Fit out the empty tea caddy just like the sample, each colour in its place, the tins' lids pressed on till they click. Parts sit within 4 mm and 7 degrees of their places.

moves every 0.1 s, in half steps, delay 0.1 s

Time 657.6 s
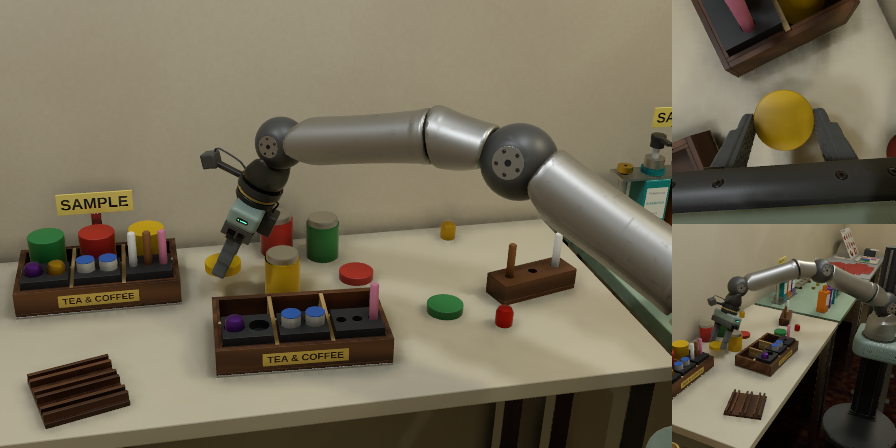C526 R457676577460591507517500598056e560614530

R527426499500516500500
R553460496500516500500
R576492496500516500500
R584514497499514498500
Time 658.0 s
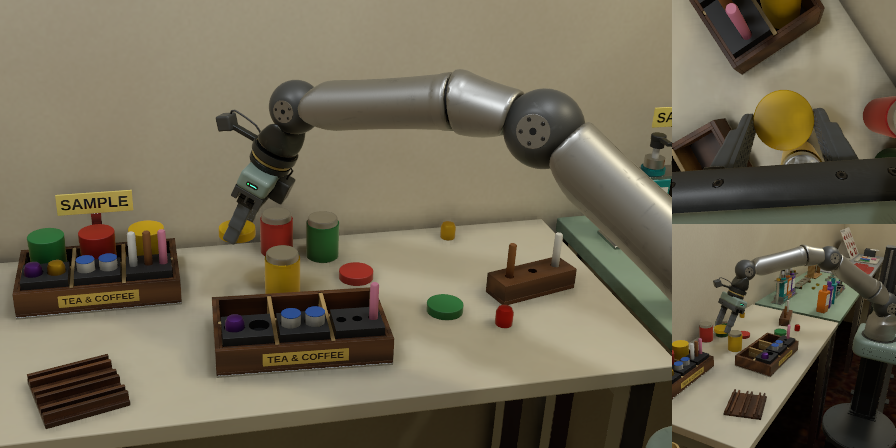C526 R466663576461591512530500595056e565601526

R577522495499512498500
R552522494
R526516497
R509510498
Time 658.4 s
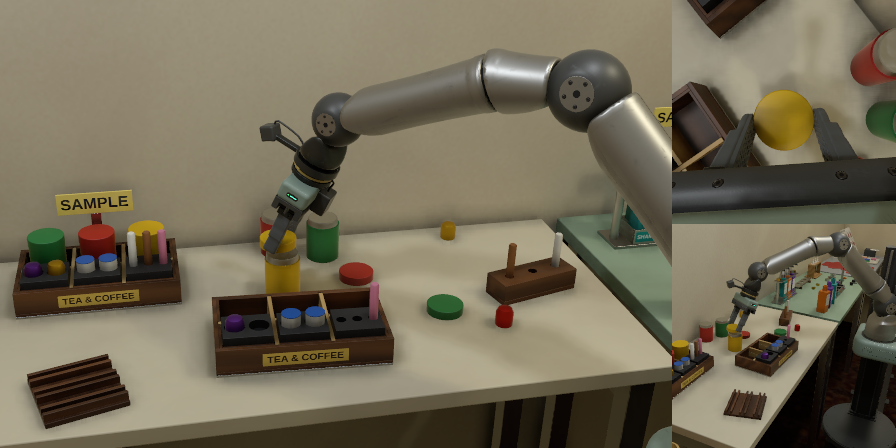C526 R480667575462591515536500593056e577588523

hold
hold
hold
R501506502
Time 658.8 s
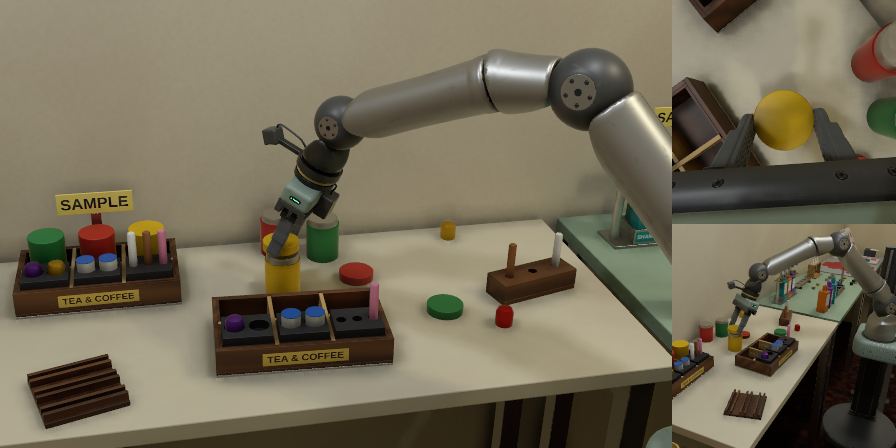C526 R480668575462591515536500593056e577587523

R503514500
R503520500
R503522500
R500522500
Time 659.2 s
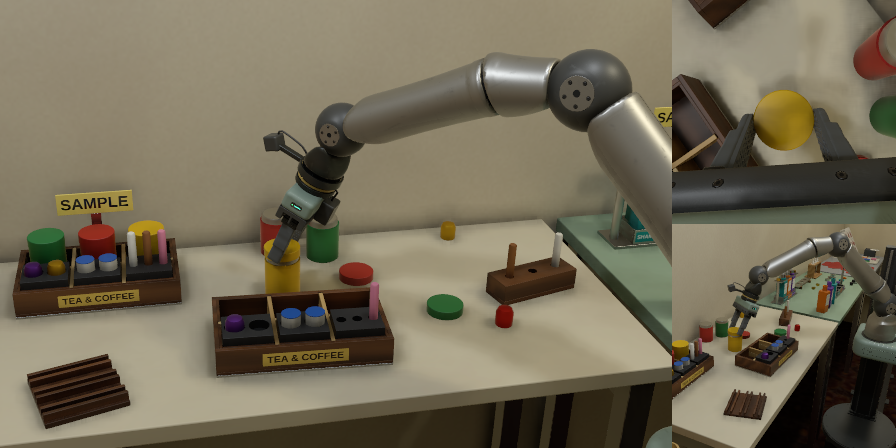C526 R481671575462591515536500593056e577587524

R500518500
R500524500
R500530500
hold
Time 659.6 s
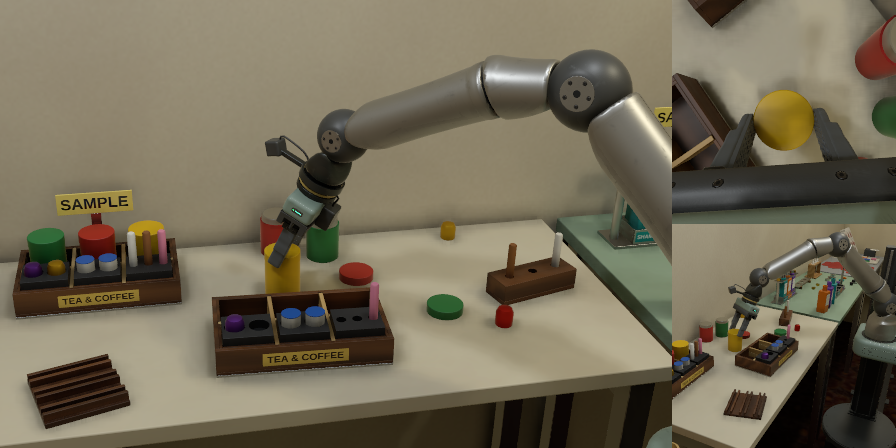C526 R481673575461591515536500593056e577588524

R500530500
hold
hold
R500502500
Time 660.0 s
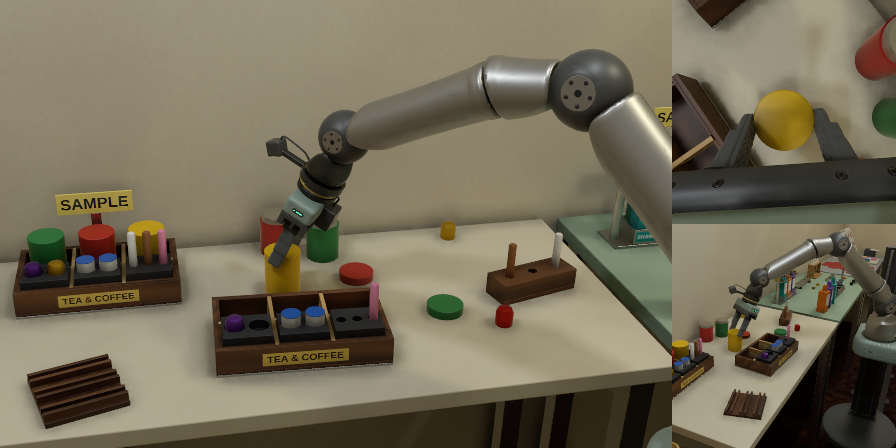C526 R481673575460590515536500593056e577588524

R502472499
R509432493
R521408481e535456477
R543428458e551442465
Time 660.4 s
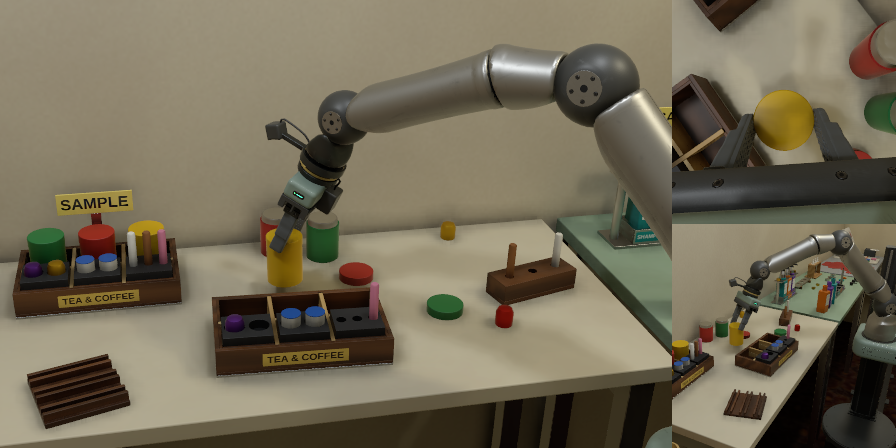C526 R482663574462591515536500593056e578585522

R564458439e563436450
R574476429e566438442
R576486429e564444442
R567500434e556456448
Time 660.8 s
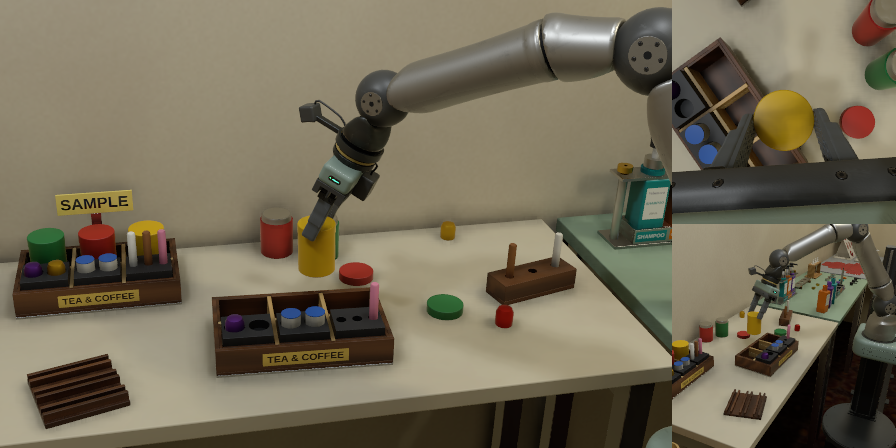C526 R496654561462591515536500593056e591572512

R556512445e542470459
R533528468e519488479
R513532487e502500499
R502524496e497502505
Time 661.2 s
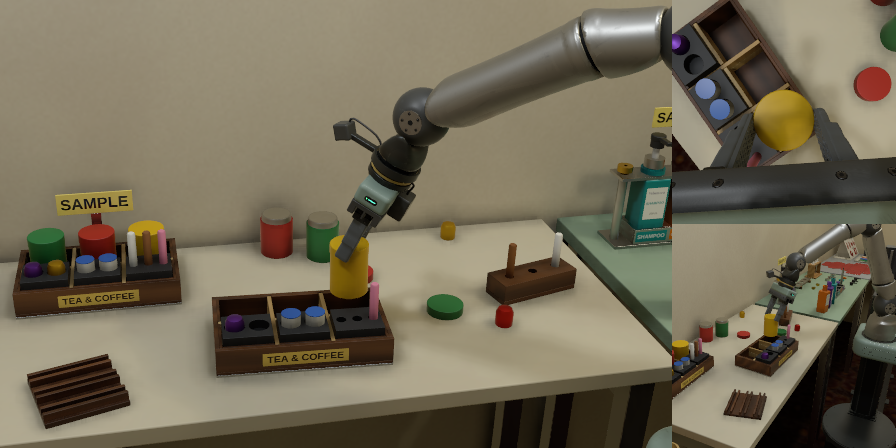C526 R506658551462591515536500593056e601565503

hold
R500500500
hold
hold
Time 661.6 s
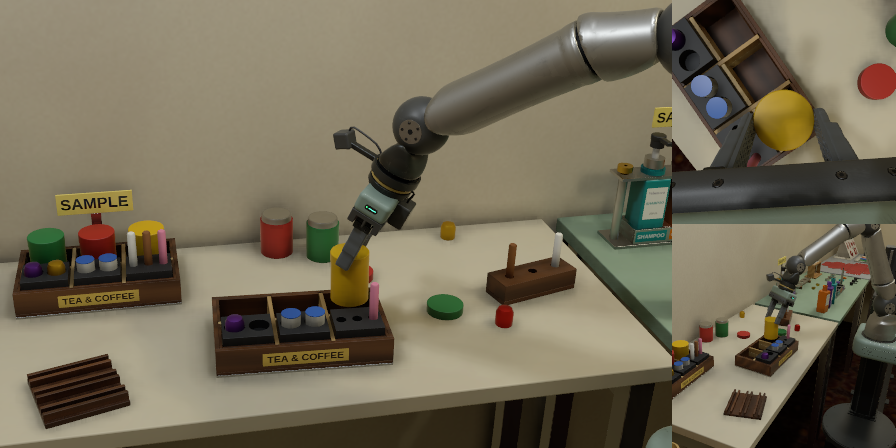C526 R506660551462591515536500593056e600565504

R500514500
R500530500
R500538500
R500538500
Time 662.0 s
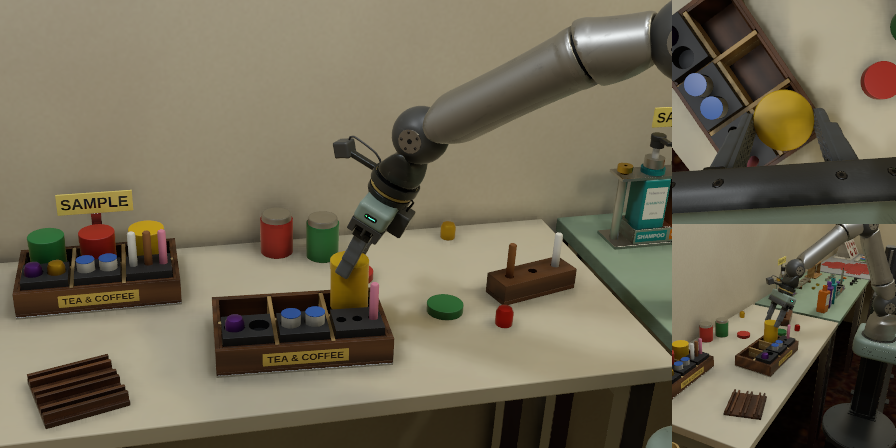C526 R506664551462591514536500593056e599566505

R500534500
R500524500
R500512500
hold
